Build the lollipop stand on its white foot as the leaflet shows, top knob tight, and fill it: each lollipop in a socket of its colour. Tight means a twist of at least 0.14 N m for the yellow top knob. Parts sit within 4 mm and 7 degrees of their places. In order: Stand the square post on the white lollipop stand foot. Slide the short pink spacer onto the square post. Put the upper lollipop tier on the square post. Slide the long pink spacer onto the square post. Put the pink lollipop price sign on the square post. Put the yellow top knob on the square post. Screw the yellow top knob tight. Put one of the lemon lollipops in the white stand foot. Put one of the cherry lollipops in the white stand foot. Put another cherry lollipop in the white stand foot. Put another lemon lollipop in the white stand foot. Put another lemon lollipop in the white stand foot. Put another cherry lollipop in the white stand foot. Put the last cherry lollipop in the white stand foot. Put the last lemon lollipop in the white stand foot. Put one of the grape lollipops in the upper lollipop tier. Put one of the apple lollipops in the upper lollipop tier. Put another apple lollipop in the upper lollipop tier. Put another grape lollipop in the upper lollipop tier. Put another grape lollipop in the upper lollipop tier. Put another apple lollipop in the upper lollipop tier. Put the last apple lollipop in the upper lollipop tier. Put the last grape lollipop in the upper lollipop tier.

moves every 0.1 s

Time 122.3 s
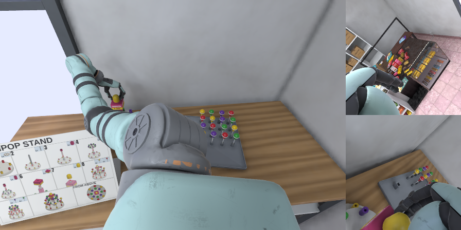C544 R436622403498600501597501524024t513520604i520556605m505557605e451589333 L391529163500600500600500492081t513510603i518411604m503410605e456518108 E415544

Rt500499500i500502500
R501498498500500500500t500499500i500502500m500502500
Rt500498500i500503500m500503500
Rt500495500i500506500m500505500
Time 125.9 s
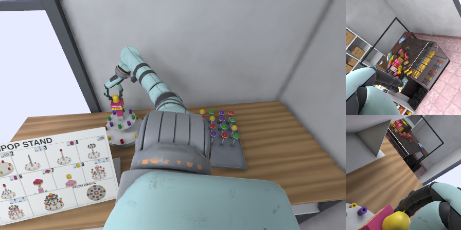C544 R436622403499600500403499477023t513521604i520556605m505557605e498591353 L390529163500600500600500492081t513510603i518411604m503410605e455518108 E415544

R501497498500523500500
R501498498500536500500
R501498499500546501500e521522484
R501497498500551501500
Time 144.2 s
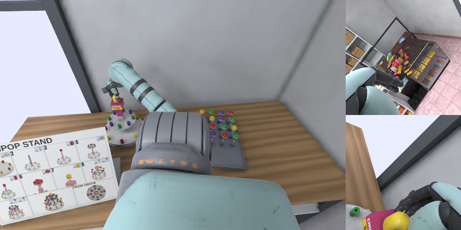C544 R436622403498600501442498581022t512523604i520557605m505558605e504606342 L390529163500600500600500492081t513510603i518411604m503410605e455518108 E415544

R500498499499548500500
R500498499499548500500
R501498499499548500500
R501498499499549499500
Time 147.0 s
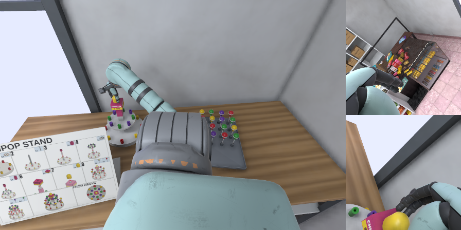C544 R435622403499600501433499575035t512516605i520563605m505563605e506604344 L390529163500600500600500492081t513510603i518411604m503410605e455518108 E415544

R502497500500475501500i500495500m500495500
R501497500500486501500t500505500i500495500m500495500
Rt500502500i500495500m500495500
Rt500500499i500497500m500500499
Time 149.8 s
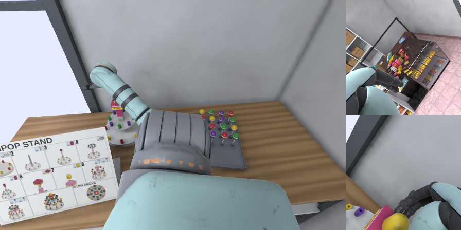C544 R435622403498600501492499600022t511522604i520556605m505558605e493609339 L390529163500600500600500492081t513510603i518411604m503410605e455518108 E415544

Rt504511497i499495499m500494498
Rt500500499i500499500m500499500
Rt500499500i500501500m500501500
Rt500499500i500502500m500502500
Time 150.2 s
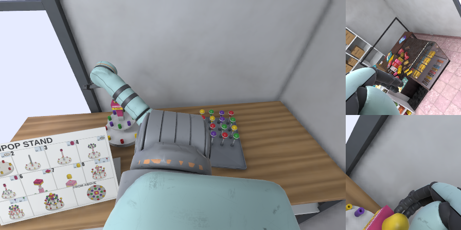C544 R436622403498600501492499600025t510520604i520557605m506559605e493609339 L390529163500600500600500492081t513510603i518411604m503410605e456518108 E415544

Rt501499500i500503500m500502500
Rt501498500i500503500m500503500
Rt501493500i500506500m500505500
Rt501495500m500504500
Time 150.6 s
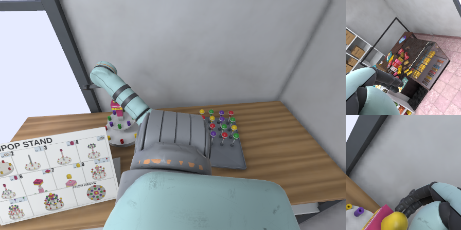C544 R436622403498600501493499600032t511517604i520561605m506563605e493609339 L390529163500600500600500492081t513510603i518411604m503410605e455518108 E415544

Rt502496500m500502500
hold
Rt501500500
R501498499
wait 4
R502499500
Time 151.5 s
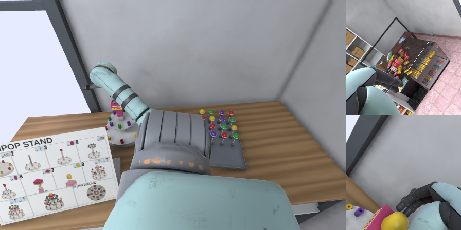C544 R436622403498600501493499600038t513514604i521565605m506565606e493609339 L390529163500600500600500492081t513510603i518411604m503410605e455518108 E415544

hold
hold
hold
Rt500505500i499495500m500494500
hold
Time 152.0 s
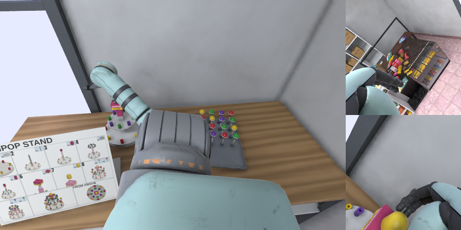C544 R436622403498600501493499600033t513516604i520562605m506562606e493609339 L390529163500600500600500492081t513510603i518411604m503410605e455518108 E415544

Rt500505500i500495500m500494500
Rt500504500i500495500m500494500
Rt500504500i500495500m500494500
Rt500499500i500495500m500499499
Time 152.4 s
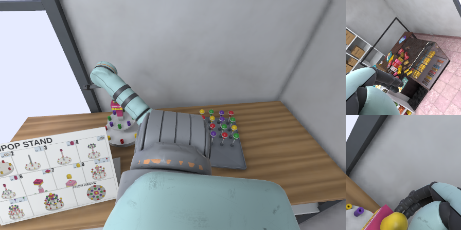C544 R436622403498600501493499600025t513519605i520557606m506557606e493609339 L390529163500600500600500492081t513510603i518411604m503410605e455518108 E415544

Rt500504499i500499499m500497498
Rt501513497i499496499m499494498
Rt502522494i499493498m499491497
Rt502522493i499490497m499490496
Ri499489497m500488496
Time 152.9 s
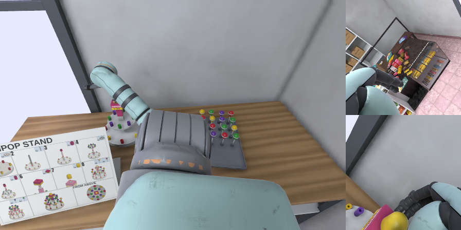C544 R436622403498600501493499600023t513521604i520557605m505556605e493609339 L390529163500600500600500492081t513510603i518411604m503410605e455518108 E415544

hold
hold
hold
hold
hold
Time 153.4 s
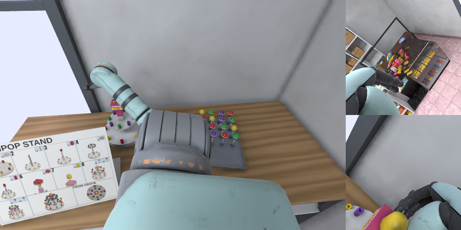C544 R436622403498600501493499600022t513521604i521557605m506556606e493609339 L390529163500600500600500492081t513510603i518411604m503410605e455518108 E415544

R501498500500506500500
R501498500500512500500
R501498499500518500500
R500498499500523500500
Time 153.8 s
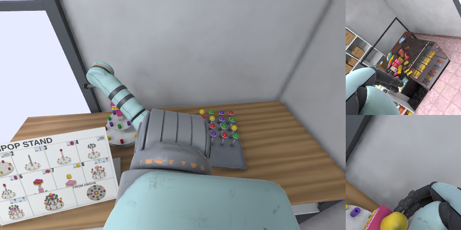C544 R436622403498600501509499600022t510521604i521556605m506556606e487609337 L390529163500600500600500492081t513510603i518411604m503410605e455518108 E415544

R500498499500525500500
R501499499500526500500t507521494m499488495e472496493
R502498499499526500500t510521494
R502498499499525500500
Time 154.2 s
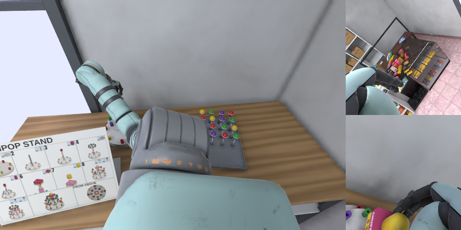C544 R436622403498600501545501589021t506522603i521555605m506557606e475608334 L390529163500600500600500492081t513510603i518411604m503410605e456518108 E415544

R502498499500519500500t513521494i497491497m499487494
R501498499501513500500
R501498499500510500500
R502498499500509500500t515521493m499488495
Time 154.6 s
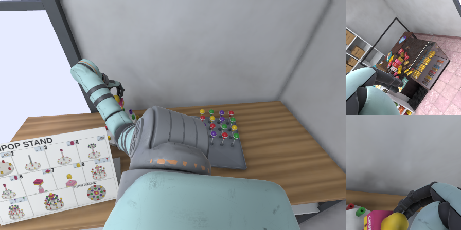C544 R436622403498600501564501577021t506522603i521555605m506556605e468605332 L391529163500600500600500492081t513510603i518411604m503410605e456518108 E415544

R501498499500509500500
R501498499500509500500t516522493i497490497
R500498499500508500500
R500498500500506500500i497488496m499492497
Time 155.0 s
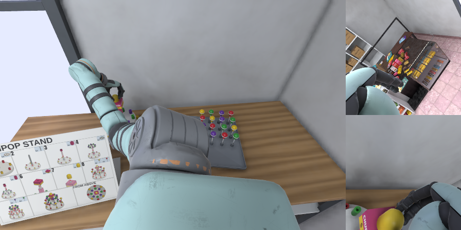C544 R436622403498600501573501569015t513524603i520557605m505548602e464603331 L390529163500600500600500492081t513510603i518411604m503410605e455518109 E415544

R500499500500505500500t508519494i498484495m500495499
R501499500500505500500
R501498501499504500500
R501499501499504500500
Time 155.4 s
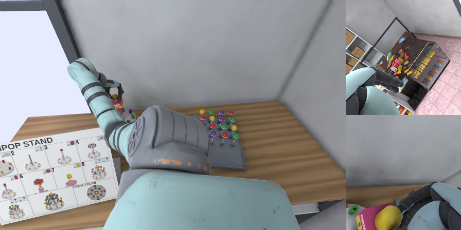C544 R436622403498600501577501564012t514526604i520558605m505543601e462602332 L390529163500600500600500492081t513510603i518411604m503410605e455518109 E415544

R501499501500503501500
hold
hold
R501499500500500500500
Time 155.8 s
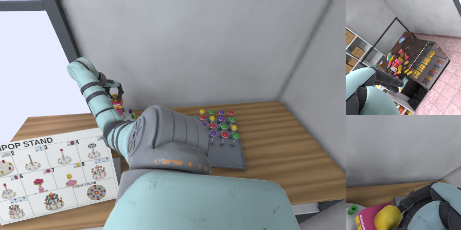C544 R436622403498600501579501562011t514526604i520557605m505543601e461601331 L390529163500600500600500492081t513510603i518411604m503410605e455518109 E415544

hold
R501499501t506517494
hold
Rt504510497i499491498
Rt501502500i500498500
Rt500499500i500501500m500501500
Rt501499500i500501500m500502500
Rt501499499i500502499m500503500
Rt501499500i500503500m500503501
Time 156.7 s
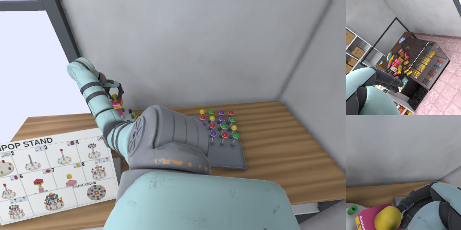C544 R436622403498600501579501562016t513523604i520559605m505545601e461601331 L390529163500600500600500492081t513510603i518411604m503410605e455518109 E415544

Rt501494500i500507500m500512502
Rt501490500i500508500m500516503
Rt501490500i500504500m500515503
Rt499495500i500501500m500509502
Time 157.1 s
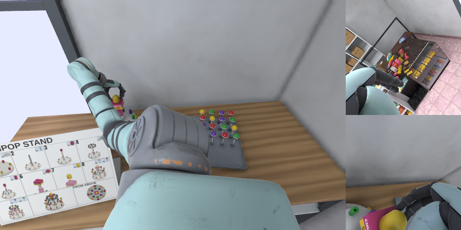C544 R436622403498600501579501562036t514514604i520566605m505560604e461601331 L390529163500600500600500492081t513510603i518411604m503410605e456518108 E415544

Rt499499500i500499500m500505501
Rt499501500i500499500
hold
Rt500501500
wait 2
